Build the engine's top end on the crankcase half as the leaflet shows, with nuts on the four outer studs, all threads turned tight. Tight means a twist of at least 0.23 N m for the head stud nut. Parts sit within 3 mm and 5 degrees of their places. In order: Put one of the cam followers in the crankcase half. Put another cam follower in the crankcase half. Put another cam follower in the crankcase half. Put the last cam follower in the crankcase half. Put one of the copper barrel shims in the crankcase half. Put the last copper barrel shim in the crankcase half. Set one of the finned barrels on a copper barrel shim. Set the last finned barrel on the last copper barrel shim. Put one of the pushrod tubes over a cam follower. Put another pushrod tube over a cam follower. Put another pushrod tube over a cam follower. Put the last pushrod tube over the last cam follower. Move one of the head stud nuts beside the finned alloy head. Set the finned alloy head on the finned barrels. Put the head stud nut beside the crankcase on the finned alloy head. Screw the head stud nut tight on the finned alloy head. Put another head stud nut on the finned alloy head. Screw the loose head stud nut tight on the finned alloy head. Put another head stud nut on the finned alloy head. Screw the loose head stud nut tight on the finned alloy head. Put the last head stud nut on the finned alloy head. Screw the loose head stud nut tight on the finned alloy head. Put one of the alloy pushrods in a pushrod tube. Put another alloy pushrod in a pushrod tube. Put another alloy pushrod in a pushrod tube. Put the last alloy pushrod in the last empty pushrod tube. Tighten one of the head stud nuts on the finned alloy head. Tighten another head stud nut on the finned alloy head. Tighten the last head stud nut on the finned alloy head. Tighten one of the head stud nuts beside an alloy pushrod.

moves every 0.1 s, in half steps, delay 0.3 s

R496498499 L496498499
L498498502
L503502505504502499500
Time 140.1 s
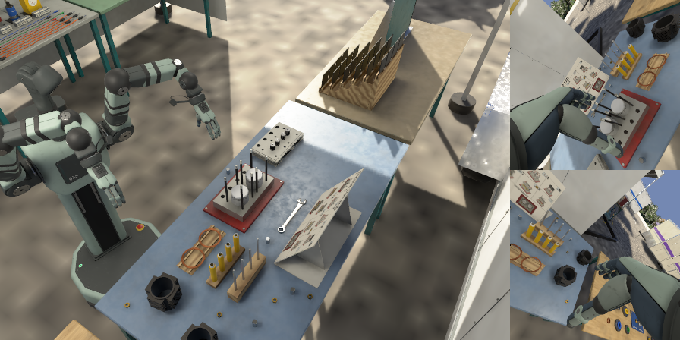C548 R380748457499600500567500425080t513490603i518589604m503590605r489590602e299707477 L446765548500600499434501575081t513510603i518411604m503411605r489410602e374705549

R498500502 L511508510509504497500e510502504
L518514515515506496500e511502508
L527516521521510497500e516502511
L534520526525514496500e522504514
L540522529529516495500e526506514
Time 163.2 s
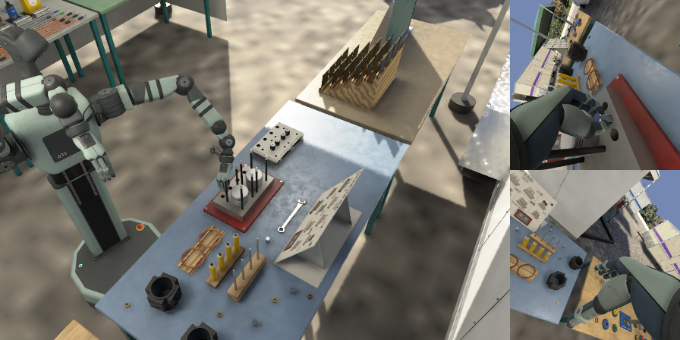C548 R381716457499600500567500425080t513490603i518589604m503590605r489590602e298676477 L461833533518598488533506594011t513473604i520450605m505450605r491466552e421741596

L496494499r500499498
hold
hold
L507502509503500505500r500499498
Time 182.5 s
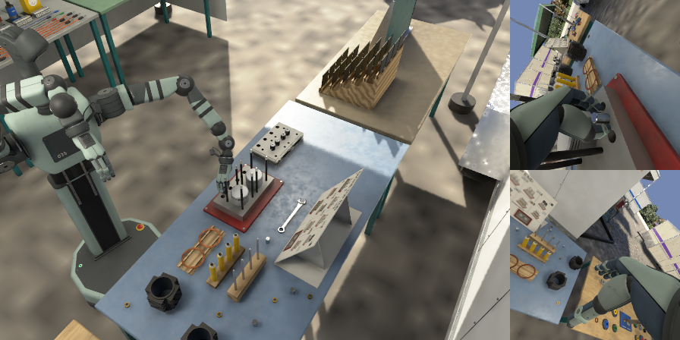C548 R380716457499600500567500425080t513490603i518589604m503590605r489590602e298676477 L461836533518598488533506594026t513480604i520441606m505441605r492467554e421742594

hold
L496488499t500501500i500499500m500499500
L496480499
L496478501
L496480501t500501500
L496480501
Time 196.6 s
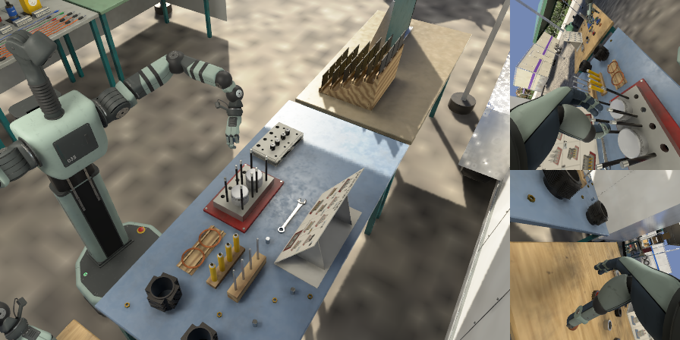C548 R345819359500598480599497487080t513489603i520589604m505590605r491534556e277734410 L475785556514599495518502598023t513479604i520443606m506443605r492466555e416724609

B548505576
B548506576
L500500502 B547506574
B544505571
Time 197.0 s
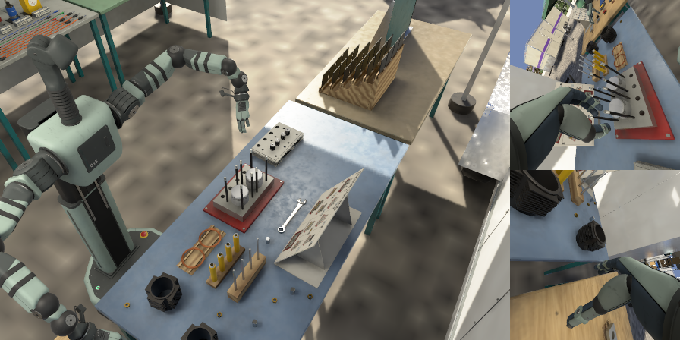C548 R401819361505598480600497510080t513489603i520589604m505590605r491534556e323734395 L484784581515599498495502600023t513479604i520443606m506443605r492466555e414724620

B541504566
B537504559
B532503551
B526502542
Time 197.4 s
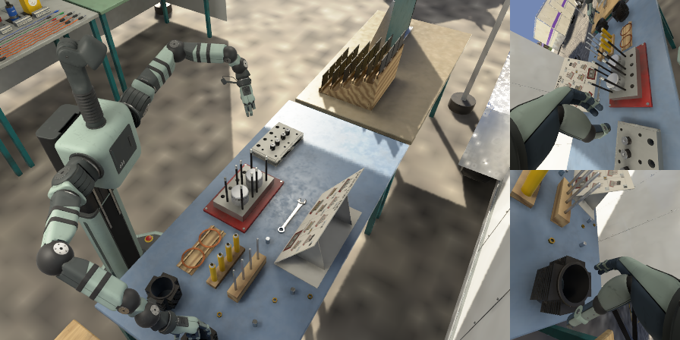C548 R454819375509598482595497531080t513489603i520589604m505590605r491534556e370734391 L488785608515599502473502596023t513479604i520443606m506443605r492466555e410724631

B520502532
R494498499500500498500 B514501521
B506500509
hold
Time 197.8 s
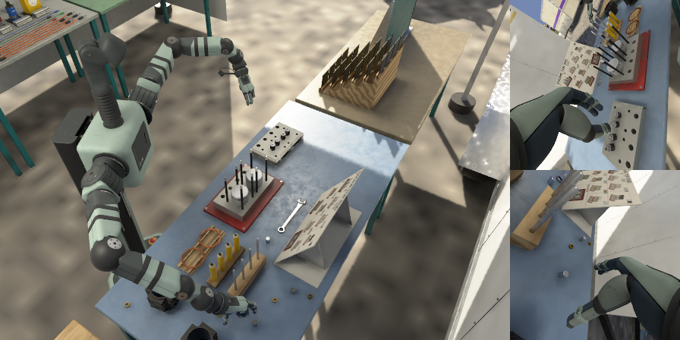C548 R485819389511598483590497544080t513489603i520589604m505590605r491534556e399734393 L486785625515599504461503592023t513479604i520443606m506443605r492466555e406724637

hold
hold
hold
hold
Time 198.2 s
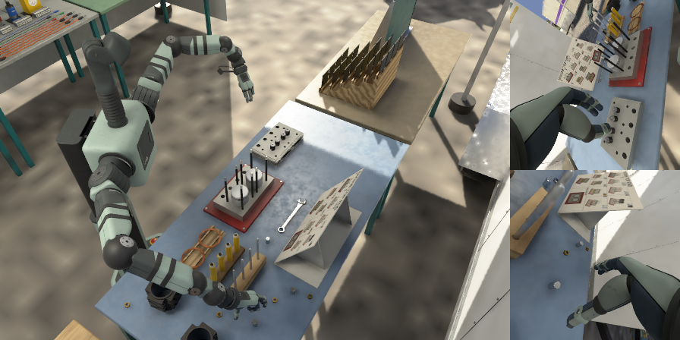C548 R488819390512598483589497545080t513489603i520589604m505590605r491534556e402734394 L485784626515599504459503591023t513479604i520443606m506443605r492466555e406724637

R504506503t500503501i500495501m500497500
R504512503t500506501i500491501m500494500
R504514503t500509501i500489501m500491500
R506514503t500510500i500489500m500490500
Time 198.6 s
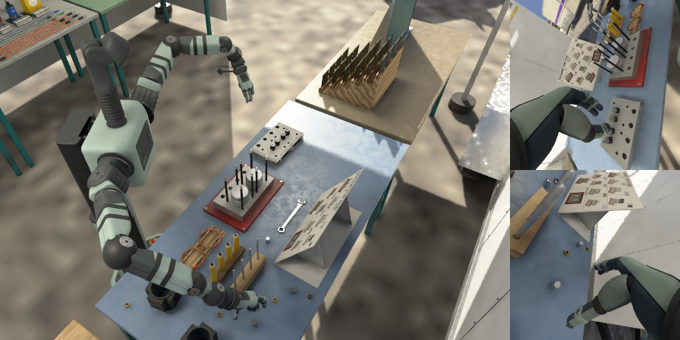C548 R488820391512598483589497545080t513490603i520588605m505589605r491534556e403735394 L486785626515599504459502591023t513479604i520443606m506443605r492466555e406724637

R508514503t500511500i500489500m500489500
R506514503t500511500i500489500m500489500
R504516503t500511500i500489500m500489500
R502520500t500511500i500495500m500489500
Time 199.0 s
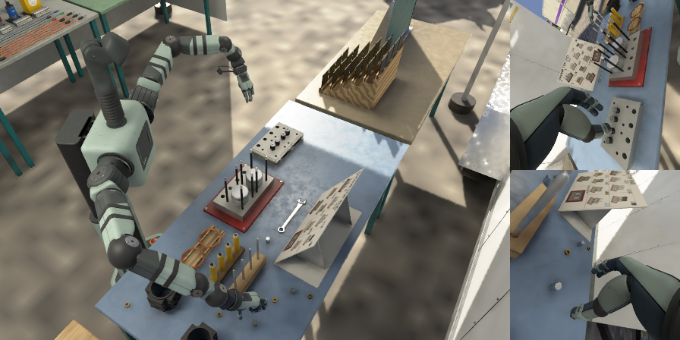C548 R490823391512598483589497545061t513502604i520573605m505577605r491534556e406736395 L486785626515599504459502591023t513479604i520443606m506443605r492466555e406724637

R500524500500498500500t500509500i500495500m500495500
R498526502t500503500m500495500
R498526502t500503500m500496500
R498526502t500502500i500498500m500497500
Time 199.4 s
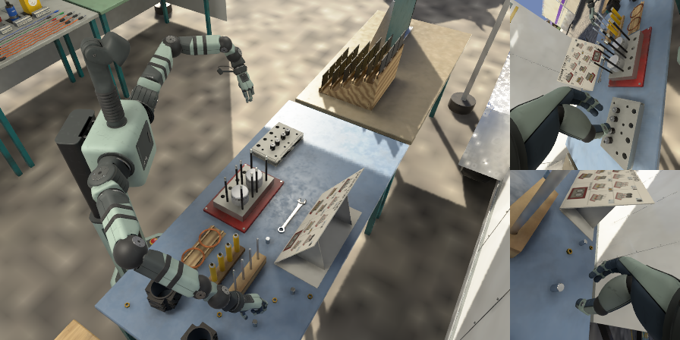C548 R491828392512598483589497545037t513514605i520564606m505565605r491534556e409739396 L486785626515599504459502591023t513479604i520443606m506443605r492466555e406724637

R498524500t501511498i500494499m500494499r500500498
R498522500t500501500i500499500m500499500r501500500
R498518500i500501500r501500500
R500512500r500500501
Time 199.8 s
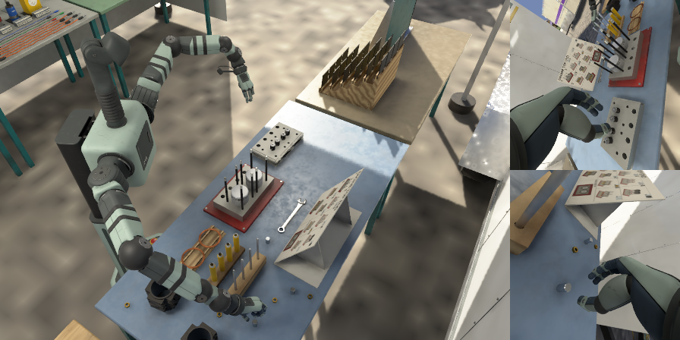C548 R491834392512598483589497546029t513519604i520560605m505561605r491534555e412742398 L486785626515599504459502591023t513479604i520443606m506443605r492466555e406724637

R498510500m500501500
R498510500m500501500
R498512502
R498512502
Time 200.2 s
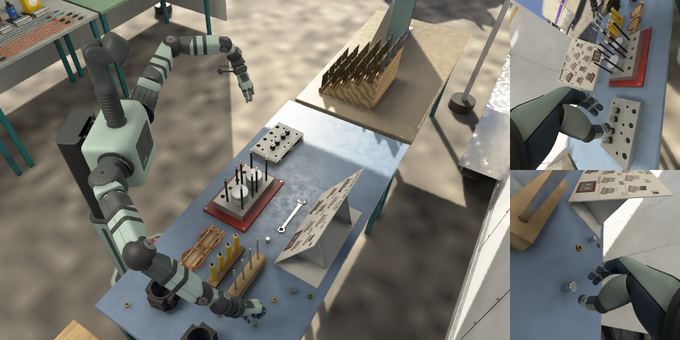C548 R491837392512598484589497546030t513518604i520561605m505560605r492534555e413744398 L486785626515599504459502591023t513479604i520443606m506443605r492466555e406724637

hold
hold
R498498500
hold
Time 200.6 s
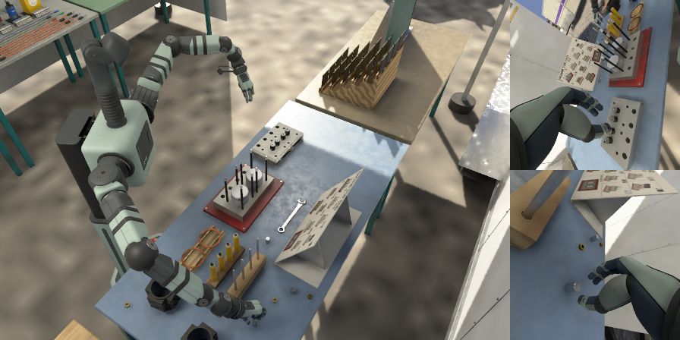C548 R491840392512598484589497546031t513518605i520561605m505561605r492534556e414746399 L486785626515599504459502591023t513479604i520443606m506443605r492466555e406724637

R498502500
R497516504498498500500
R498532510
R499538508
R498534502
R498520502
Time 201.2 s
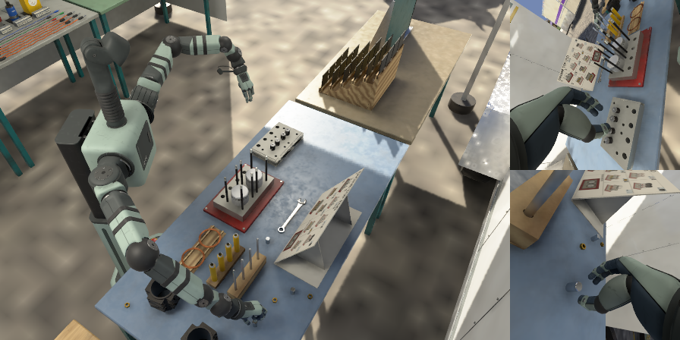C548 R491842392512598483589497546031t513518605i520561605m505561605r492534556e415749400 L486785626515599504459502591023t513479604i520443606m506443605r492466555e406724637

hold
hold
Rt500502500i500498500m500498500 L496498499
Rt500506500i500495500m500495500
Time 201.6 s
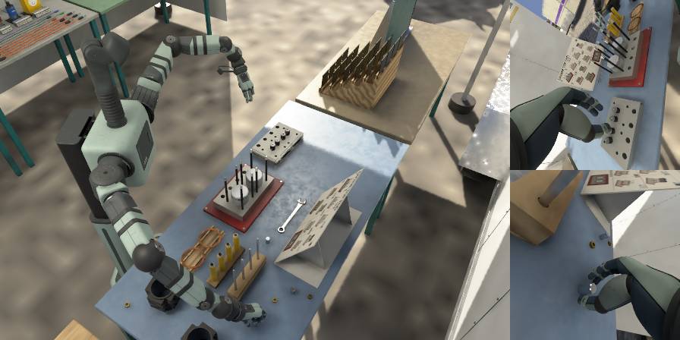C548 R491849393512598483589497546031t513518605i520561605m505561605r492534556e417752402 L486785626515599504459502591023t513479604i520443606m506443605r492466555e406724637

Rt500509500i500491500m500492500
Rt500505500i500495500m500495500
Rt500504500i500494500m500495500
Rt500504500i500496500m500495500
Rt500503499i500498499m500498499
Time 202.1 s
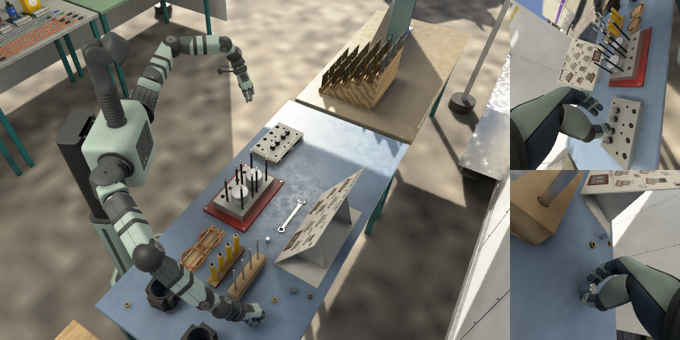C548 R491849393512598483589497546017t513525605i520554606m505555605r492534556e417752402 L486785626515599504459502591023t513479604i520443606m506443605r492466555e406724637

Rt500507498i500497499m500497498r500500498
Rt501511496i499496498m500496497
Rm500495498r500500497
R498496500t500506498i500497499m500496499
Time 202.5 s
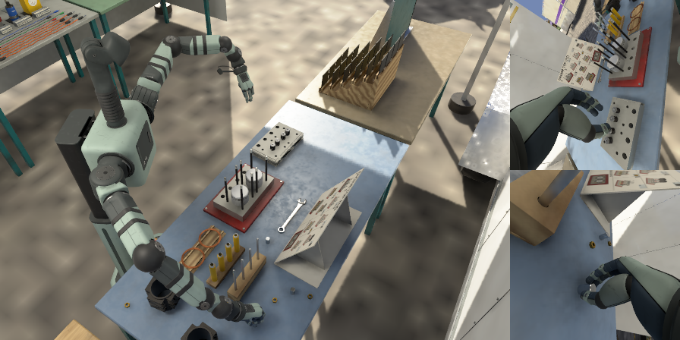C548 R491849393512598483589497546013t513526604i520551605m505553605r492534555e417752402 L486785626515599504459502591023t513479604i520443606m506443605r492466555e406724637

R498488500r500500498
R498478500r500500498
R498474500r500500498
R498478500
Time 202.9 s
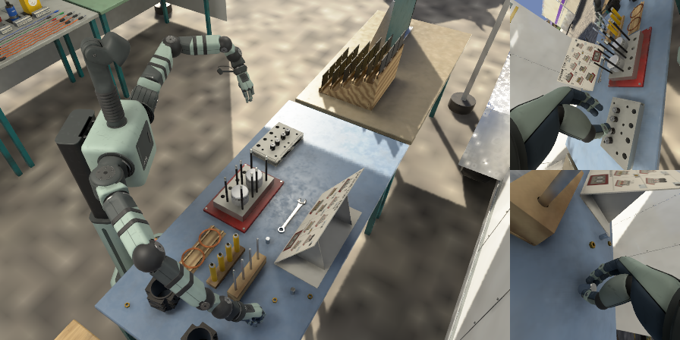C548 R491848393512598483589498546011t513527604i520550605m506553605r492534552e417752401 L486785626515599504459502591023t513479604i520443606m506443605r492466555e406724637

R498488500r500500498
R498494500
hold
Ri499498500r500501499
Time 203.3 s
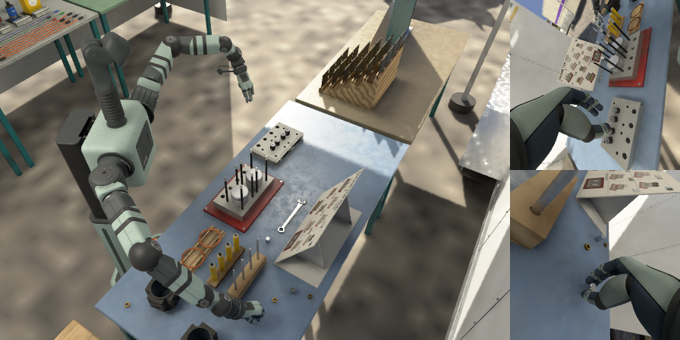C548 R491844393512598483589497546011t513527604i520550605m506553605r492534550e416748400 L486785626515599504459502591023t513479604i520443606m506443605r492466555e406724637

R498494500
R498472500500498500500
R498446500
R498420502502498500500m499495498r500501499e472456483
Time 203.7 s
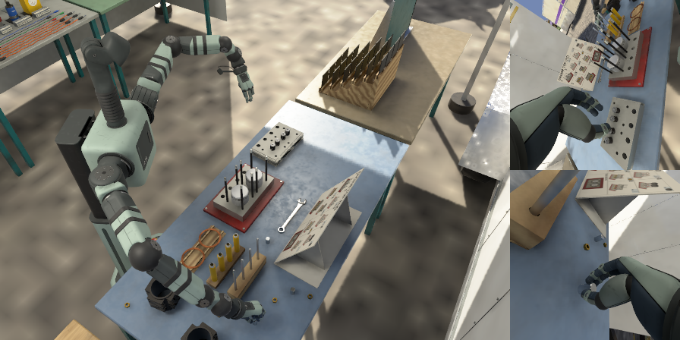C548 R491843393512598483589497546011t513527604i520550605m506553605r492535549e415748400 L486785626515599504459502591023t513479604i520443606m506443605r492466555e406724637

R497404506502496500500
R496398513500494500500
R496400524500494502500t500508498i499497499
R496406538502494502500t500509498m500495498
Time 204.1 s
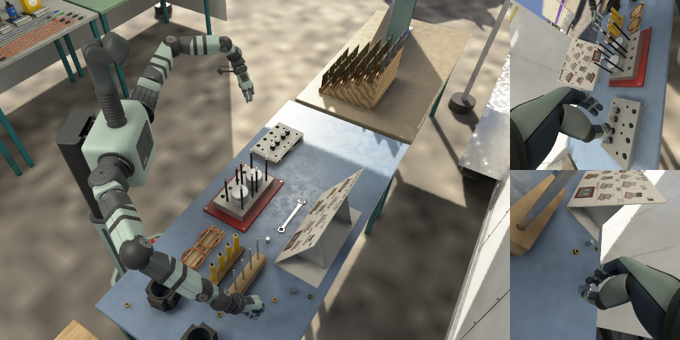C548 R491827393512598484588497548011t513527604i520550605m505552605r492536548e409738396 L486785626515599504459502591023t513479604i520443606m506443605r492466555e406724637

R493412554i499496499m500494498
R490426569502496500500t500510497r500501499
R488438581502494500500i500495498e489474502
R489452589500494502500e499478506
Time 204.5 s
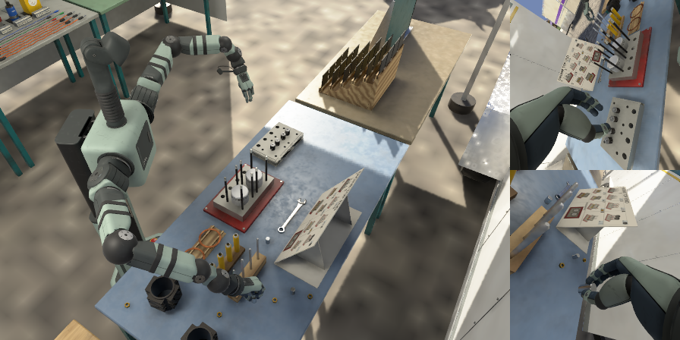C548 R491807402513598485585497552011t513528604i519550605m505552605r492536548e402727395 L486785626515599504459502591023t513479604i520443606m506443605r492466555e406724637

R488466595500494502500
R487476599
R489482602502496500500
R487486603502494500500
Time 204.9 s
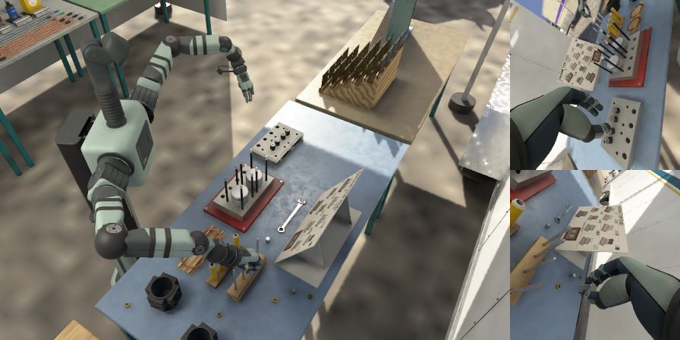C548 R488796422513598485583498556010t513528604i520549605m505552605r492537547e401722396 L486785626515599504459502591023t513479604i520443606m506443605r492466555e406724637

R487488603502494500500
R487488601502496500500t499506498i499499500m500495498
R487486603502496500500t500507498m500494498
R485486603502494500500t500506498m500495498e547474544
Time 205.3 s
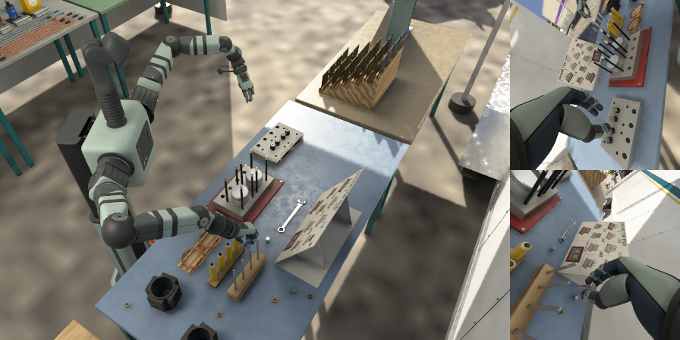C548 R486793444513598486581498559010t513528604i520549605m505552605r492537547e407715401 L486785626515599504459502591023t513479604i520443606m506443605r492466555e406724637

R485488603502494500500e550476551
R487486603502496500500e553474561
R487486601502496500500r500499500
R487486601502494500500
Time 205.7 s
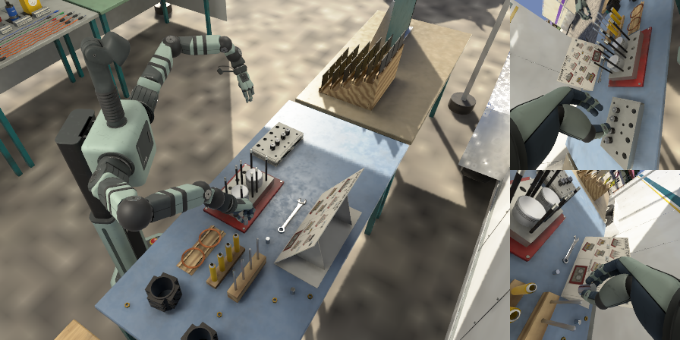C548 R483790467513598487579498562011t513527604i519549605m505552605r492537547e418709411 L486785627515599504459502591023t513479604i520443606m506443605r492466555e406724637

R485486601
R485486601500496500500
R485486601502494500500
R485486601e529490584
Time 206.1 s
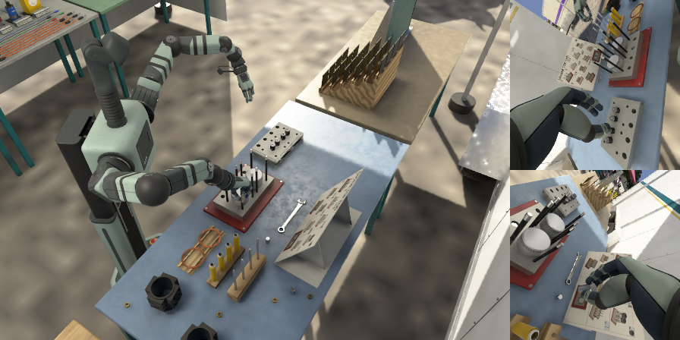C548 R480787490512599488577498564011t513527604i519549605m505552605r492536547e428702428 L486785627515599504459502591023t513479604i520443606m506443605r492466555e406724637

R485488601502496500500e526494587
R485490601502494500500e520496588
R485494601502494500500e517502590
R484508597500494500500e517514590
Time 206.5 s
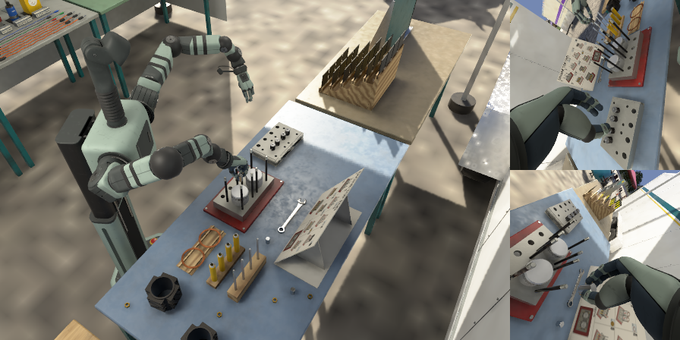C548 R478785513512599489575498566011t513527604i519549605m505552605r492536547e434699447 L486785627515599504459502591023t513479604i520443606m506443605r492466555e406724637

R484522595500494498500
R488544585502494500500
R490562573502494500500
R491580553502494500500
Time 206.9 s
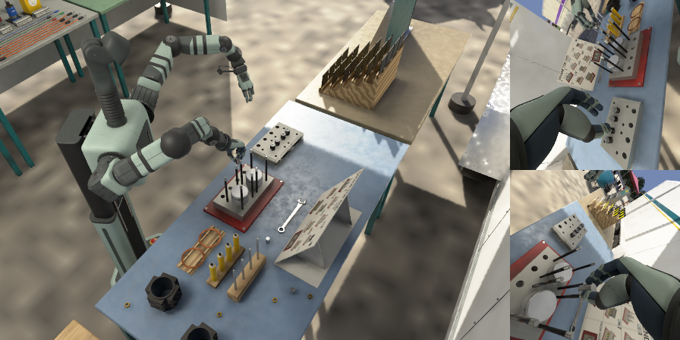C548 R475787535512599489572499570011t513527604i519549605m505552605r492536547e437701467 L486785627515599504459502591023t513479604i520443606m506443605r492466555e406724637

R492590537502494500500t499508498i500497499m500494497
R492596521502494498500t499509498m500493497e523576532
R495598507502494498500t499510497e531596509
R498598500e530606491
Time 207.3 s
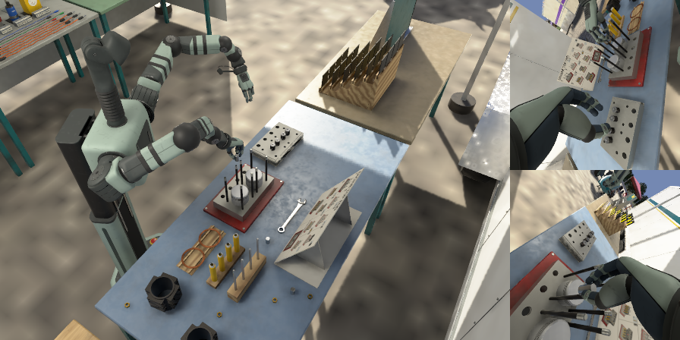C548 R473804549512599491569499573011t513527604i520549605m505552605r492536547e442713481 L486785627515599504459503591023t513479604i520443606m506443605r492466555e406724637

R499592496500496500500t500510497e521598497
R496572497e510574502
R496548499e505556497
R496524499t500508497m500494497e503536494
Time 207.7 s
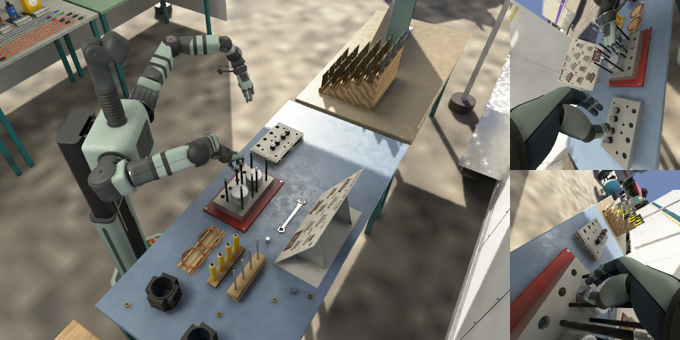C548 R473826550512599492566498575010t512528604i520549605m505552605r492536547e447734481 L486785626515599504459502591023t513479604i520443606m506443605r492466555e406724637

Rt500506499i499499500m500495498e502514498
hold
Rt500507498
hold
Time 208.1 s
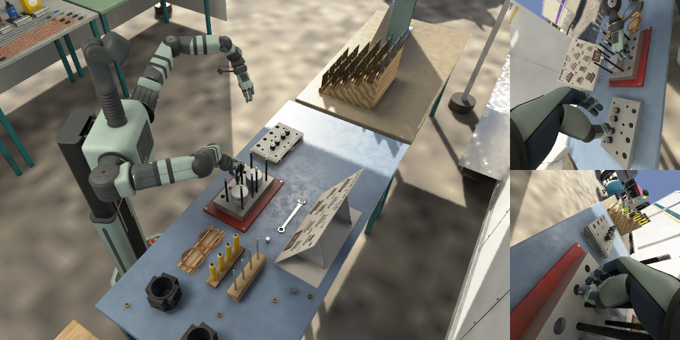C548 R473833550512599492565498576011t512527604i520549605m505552605r492536547e448742480 L486785627515599504459503591023t513479604i520443606m506443605r492466555e406724637

hold
R496498497
R497498495
hold
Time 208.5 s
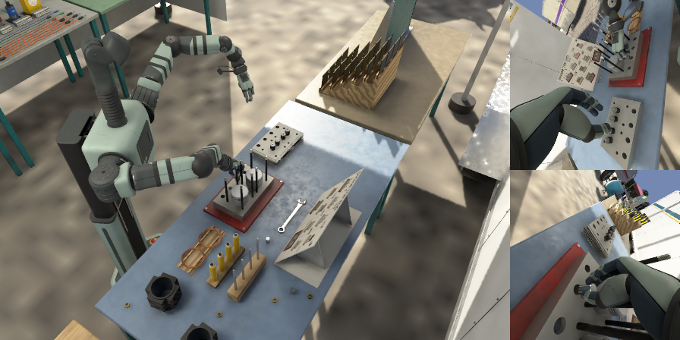C548 R473833550512599492565498576011t512527604i519549605m505552605r492536547e448742480 L486785627515599504459503591023t513479604i520443606m506443605r492466555e406724637

hold
hold
R496500501502498502500
R493500503503496505500
R496500501
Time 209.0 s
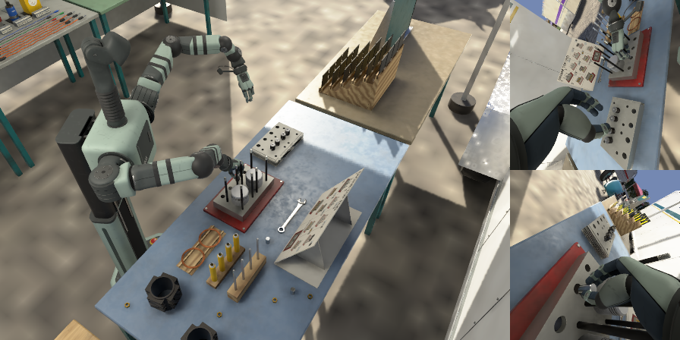C548 R473833550512599492565498576011t512527604i519549605m505552605r492536547e448742480 L486785627515599504459503591023t513479604i520443606m506443605r492466555e406724637

R498500500502498500500
hold
hold
R496504499500500502500
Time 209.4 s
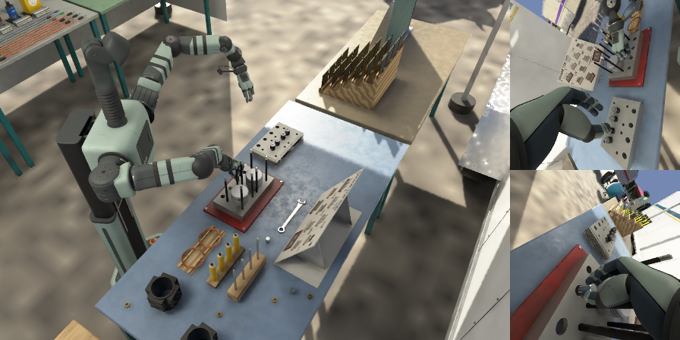C548 R473833551510599494564498577011t512527604i519549605m505552605r492536547e448742479 L486785627515599504459503591023t513479604i520443606m506443605r492466555e406724637

R496510499
R496512497
R498512498
hold
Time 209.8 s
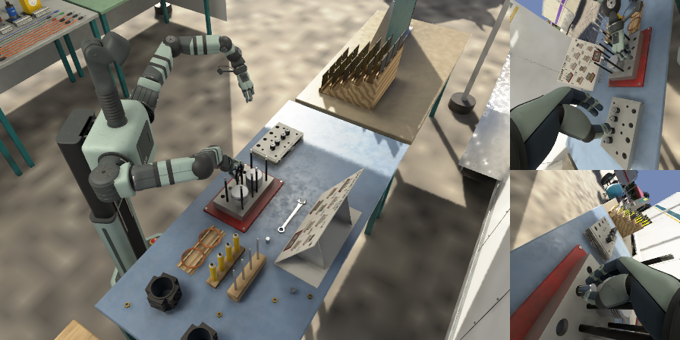C548 R472835551509599494564499577011t512527604i519549605m505552605r492536547e448743480 L486785627515599504459503591023t513479604i520443606m506443605r492466555e406724637

hold
R496498497
hold
Rt500505498m500496498
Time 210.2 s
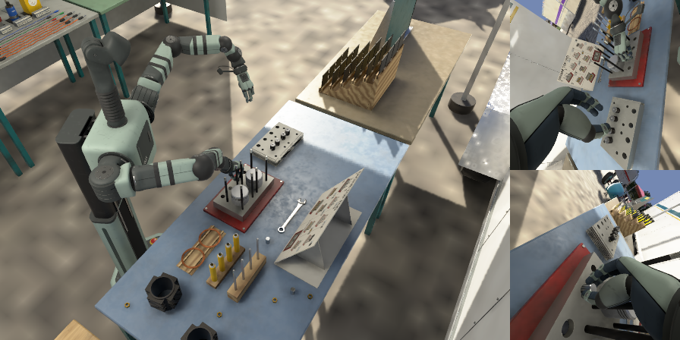C548 R472837551509599494564499577011t512527604i519549605m505552605r492536547e448744480 L486785627515599504459503591023t513479604i520443606m506443605r492466555e406724637

Rt500502500i500499500m500499500
Rt500499500i500501500m500501500
hold
Rt500499500i500502500m500501500
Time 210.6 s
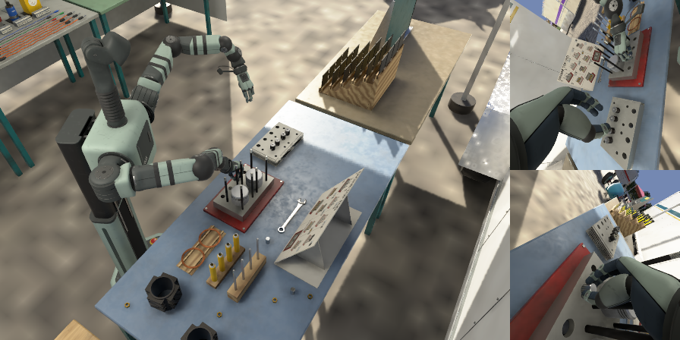C548 R472837551509599494564499577011t512527604i519549605m505552605r492536547e448744480 L486785627515599504459503591023t513479604i520443606m506443605r492466555e406724637

Rm500501500
R498500498t500497500i500505500m500503500r500499502
Rt500496500i500506500m500503500r500498505
Rr500498507
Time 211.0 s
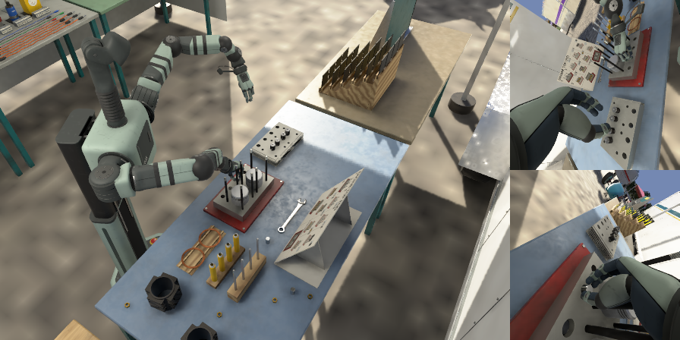C548 R472837551509599494564499577014t512526604i519551605m505554605r492536547e448744480 L486785627515599504459503591023t513479604i520443606m506443605r492466555e406724637

Rr500499505
R498496500r500500504
R498488500
R498478498
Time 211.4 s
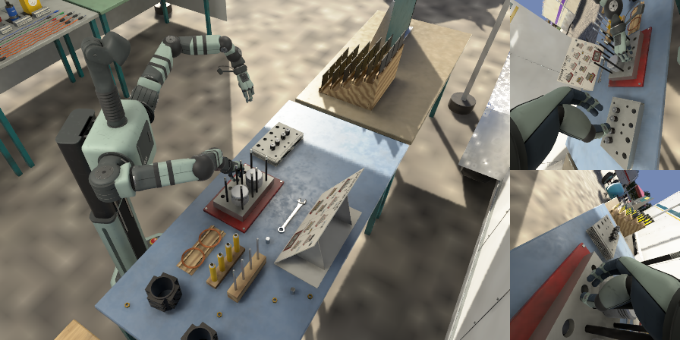C548 R472837551509599494564499577022t512522604i519556605m505557605r492534552e448745480 L486785627515599504459503591023t513479604i520443606m506443605r492466555e406724637

R498476498
R498478498
R496486497
R498494498
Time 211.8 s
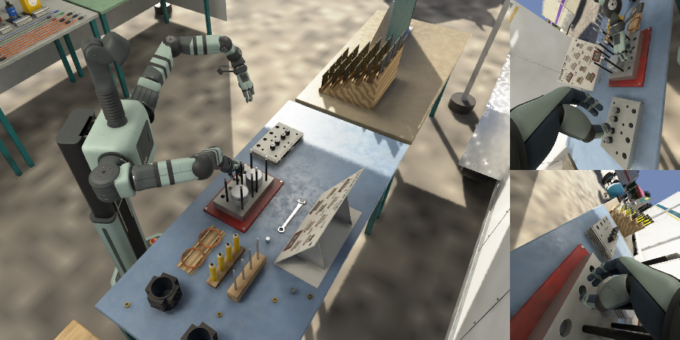C548 R472834551509599494564499577022t512522604i519557605m505557605r492534555e448742479 L486785627515599504459503591023t513479604i520443606m506443605r492466555e406724637

hold
hold
R498474500
R498444500500502500500
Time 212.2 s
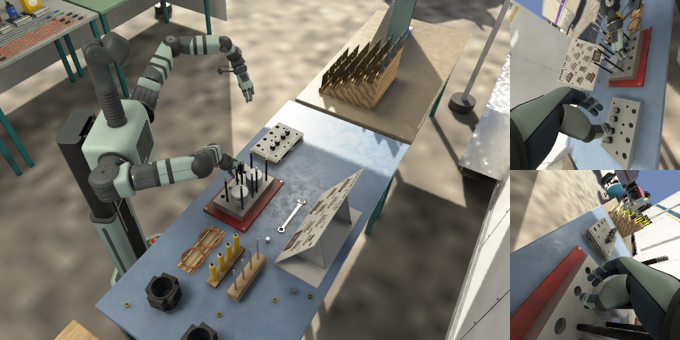C548 R472832551509599494564499577022t512522604i519557605m505557605r492534555e448741479 L486785627515599504459503591023t513479604i520443606m506443605r492466555e406724637

R498420498500506500500
R496406497500510500500
R499398492500512500500e491440490
R505398483500512500500t500498500i500502500m500502500e489438482
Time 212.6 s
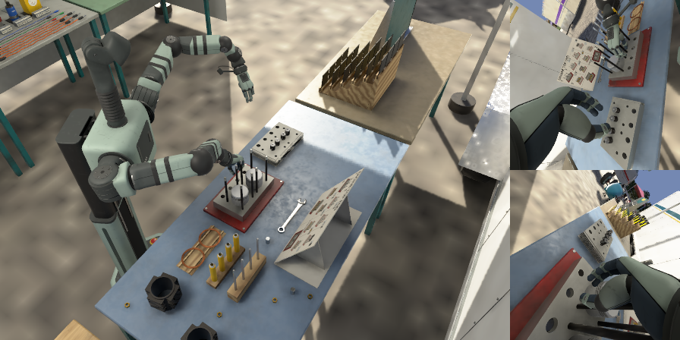C548 R472821551509599494565499576022t512522604i519557605m505557605r492534555e448733478 L486785627515599504459503591023t513479604i520443606m506443605r492466555e406724637

R515410458498514498500t500496500i500504500m500504500e489444468
R523426435498514498500
R530448418498512500500
R536466407498512500500
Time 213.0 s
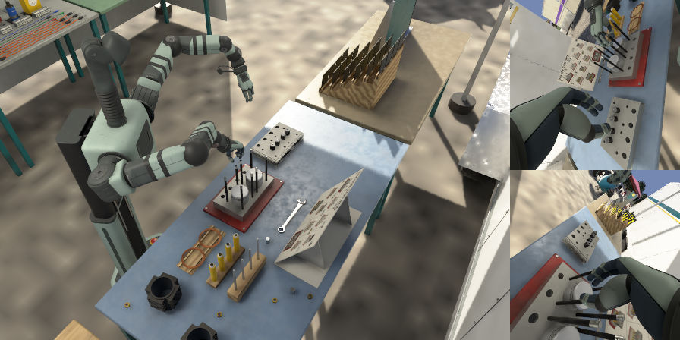C548 R474800546510599492572498569026t512520604i519559605m505559605r492534555e446719473 L486785627515599504459503591023t513479604i520443606m506443605r492466555e406724637

R537476403498512498500
R537478401498512498500
R537478403498512500500e486494425
R537476403498512500500e484500426
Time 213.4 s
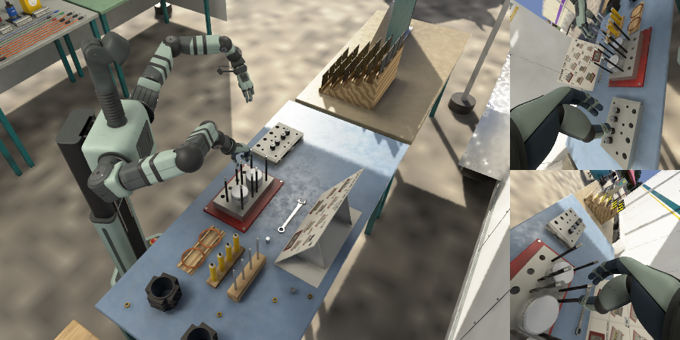C548 R482791527510599491579498562030t512518604i519561605m505561605r492534555e443713457 L486785626515599504459503591023t513479604i520443606m506443605r492466555e406724637

R535478402498512498500
R535478400498512498500
R535476402500510498500
R537476403500512498500
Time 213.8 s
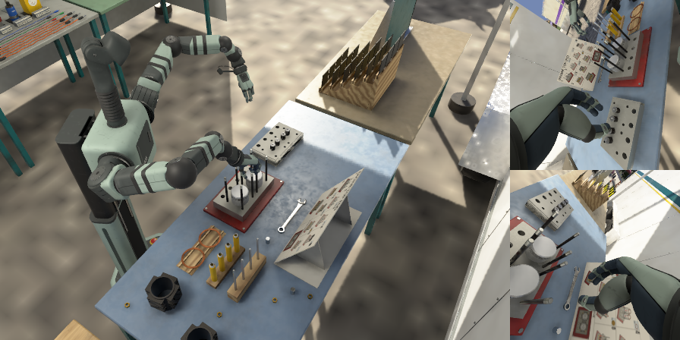C548 R491786506510599489584498554030t512518604i519561605m505561605r492534555e439711440 L486785627515599504459503591023t513479604i520443606m506443605r492466555e406724637

R537478403498512500500
R537476403498512500500e477506458
R535478402498512500500e478510460
R535478400498512498500
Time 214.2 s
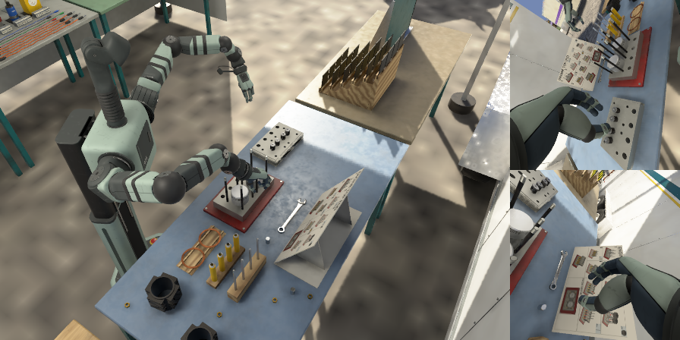C548 R499781484510599488588497547030t512518604i519561605m505561605r492534555e433711428 L486785626515599504459503591023t513479604i520443606m506443605r492466555e406724637

R535478400498512498500
R535478402498512500500
R534476404498512500500
R536476405498512498500
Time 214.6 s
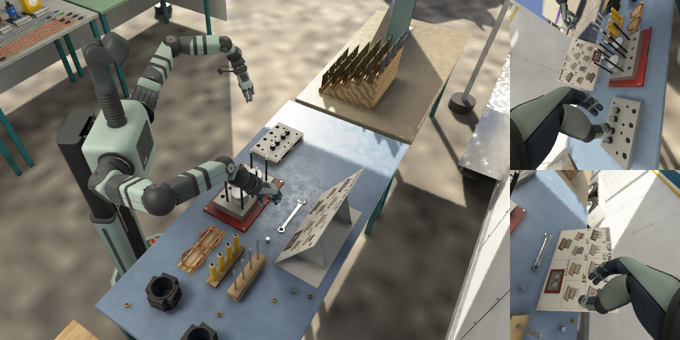C548 R508777463509599486592497539030t512518604i519561605m505561605r492534555e428712419 L486785626515599504459503591023t513479604i520443606m506443605r492466555e406724637

R537478403498510498500
R535478402498510498500
R532478404498512498500e512512504
R531480412498512500500
